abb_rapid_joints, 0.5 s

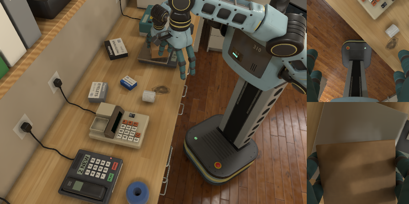R joints 101 115 -103 133 -106 102 44, 257 -477 111, -11 -22 -97, -90 44 0, 97, tips 19 -58 132, 19 55 133, -19 60 132, -19 -56 133. L joints 142 -9 -130 44 -23 103 -49, 475 -16 416, 0 0 -100, 0 -100 0, 112, tips 19 66 131, 19 -66 131, -19 -66 131, -19 66 131. Torso joints 656. Camera 831 438 920, -32 -54 -78, -86 51 0
T_ROB_R: MoveAbsJ [101.1,114.8,-102.6,133.2,-105.5,101.6,43.7], vmax, fine, tool0;
T_ROB_R: g_MoveTo 97.1;
T_ROB_R: Set_thumb [18.6,-57.8,132.1];
T_ROB_R: Set_index [18.6,55.5,132.7];
T_ROB_R: Set_middle [-18.6,59.8,131.6];
T_ROB_R: Set_ring [-18.6,-55.7,132.9];
T_ROB_L: MoveAbsJ [142.3,-9.4,-129.7,43.8,-23.4,102.9,-48.6], vmax, fine, tool0;
T_ROB_L: g_MoveTo 111.7;
T_ROB_L: Set_thumb [18.6,66.1,131.0];
T_ROB_L: Set_index [18.6,-66.1,131.0];
T_ROB_L: Set_middle [-18.6,-66.1,131.0];
T_ROB_L: Set_ring [-18.6,66.1,131.0];
Set_torso [656.4];

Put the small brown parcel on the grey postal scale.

T_ROB_R: MoveAbsJ [98.1,117.5,-104.7,131.3,-109.0,96.9,41.2], vmax, fine, tool0;
T_ROB_R: g_MoveTo 82.3;
T_ROB_R: Set_thumb [18.6,-50.8,134.1];
T_ROB_R: Set_index [18.6,46.5,134.7];
T_ROB_R: Set_middle [-18.6,48.8,134.6];
T_ROB_R: Set_ring [-18.6,-44.7,134.9];
T_ROB_L: MoveAbsJ [142.3,-9.3,-129.7,43.9,-23.5,102.8,-48.6], vmax, fine, tool0;
